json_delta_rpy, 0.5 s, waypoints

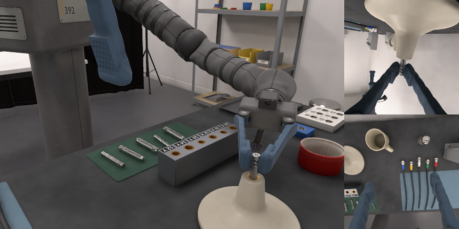R 449 -511 273, 0 0 -100, -37 -93 0, 124. L 592 -265 113, -4 -99 -14, 100 -4 0, 10. Camera 598 -641 325, -32 87 -37, 94 35 1

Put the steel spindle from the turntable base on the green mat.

{"right": {"position": {"x": 0.0, "y": 0.1, "z": 0.0}}, "left": {"position": {"x": -17.8, "y": 23.2, "z": 69.8}, "rotation": {"roll": 5.2, "pitch": -0.4, "yaw": -3.0}, "grip": 0.00}}
